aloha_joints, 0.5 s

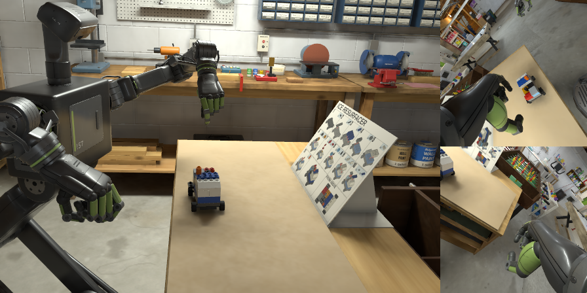R joints 124 100 -95 119 96 -81 5, 356 -417 185, 1 0 -100, 96 26 1, 12, tips 18 28 106, 18 66 108, 6 44 74, -10 40 66, -21 39 60. L joints 111 61 -83 114 115 -71 -9, 400 160 233, 4 0 -100, -40 92 -2, 40, tips 15 -9 115, 15 -84 117, 7 -44 74, -10 -40 66, -22 -39 60. Torso joints 323. Base. Camera 710 -975 563, -21 92 -33, 97 24 5
[1.941, 1.057, -1.443, 1.992, 2.000, -1.236, -0.162, 0.41, 0.015, -0.009, 0.115, 0.015, -0.084, 0.117, 0.007, -0.044, 0.074, -0.010, -0.040, 0.066, -0.022, -0.039, 0.060, 2.171, 1.751, -1.657, 2.078, 1.671, -1.406, 0.094, 0.12, 0.018, 0.028, 0.106, 0.018, 0.066, 0.108, 0.006, 0.044, 0.074, -0.010, 0.040, 0.066, -0.021, 0.039, 0.060, 0.323, 0.000, 0.000, 0.000]

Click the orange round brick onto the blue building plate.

[1.947, 1.140, -1.434, 1.980, 2.046, -1.291, -0.248, 0.41, 0.015, -0.010, 0.115, 0.015, -0.084, 0.117, 0.007, -0.044, 0.074, -0.010, -0.040, 0.066, -0.021, -0.039, 0.060, 2.170, 1.750, -1.657, 2.079, 1.670, -1.405, 0.095, 0.12, 0.017, 0.027, 0.107, 0.018, 0.066, 0.108, 0.006, 0.043, 0.074, -0.010, 0.040, 0.066, -0.021, 0.039, 0.059, 0.323, 0.000, 0.000, 0.000]
